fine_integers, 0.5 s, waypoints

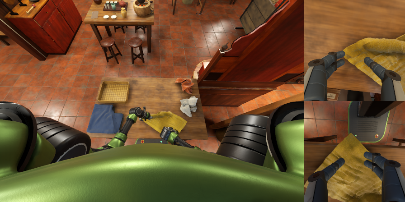R 182 -168 843, 0 2 -100, -13 99 2, 46, tips 0 -32 146, 12 31 147, -12 31 146. L 334 58 842, 0 2 -100, 4 -100 -2, 46, tips 0 32 146, 12 -31 147, -12 -31 147. Base. Head 0 66. Camera 91 0 1813, 41 0 -91, 0 -100 0
18218,-16767,84314,1982,-31332,-278,4602,0,-3236,14574,1151,3082,14668,-1152,3070,14637,33358,5828,84248,-31242,-599,33,4587,0,3220,14557,1151,-3065,14655,-1152,-3088,14661,0,0,0,-4,11488

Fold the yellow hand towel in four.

17987,-16971,81958,2051,-31326,-349,4633,0,-3284,14551,1151,3088,14675,-1152,3072,14644,33533,5813,81977,-31200,-595,10,4577,0,3180,14509,1152,-3057,14663,-1151,-3053,14666,12,-13,-1,21,11487
